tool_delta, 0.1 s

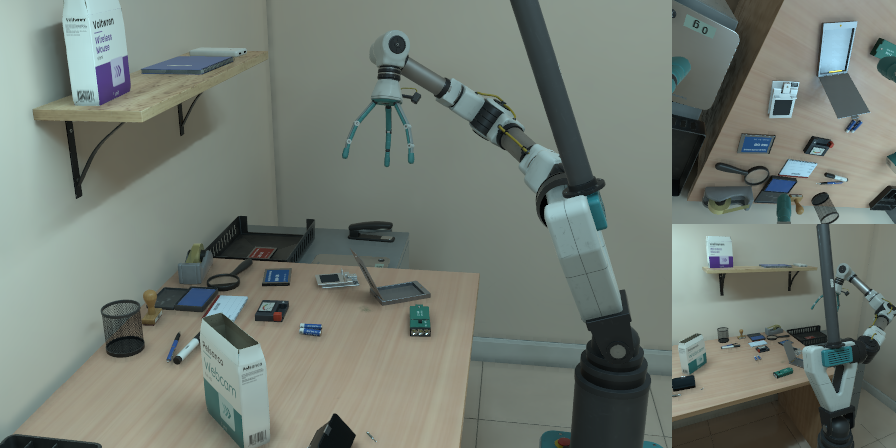R 102 541 2019, -12 93 -34, -21 -36 -91, 175, tips 0 -96 200, 83 48 200, -83 48 200. Base. Camera 825, -1 33 94, 100 3 0

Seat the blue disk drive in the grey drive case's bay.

R478518525516504489500
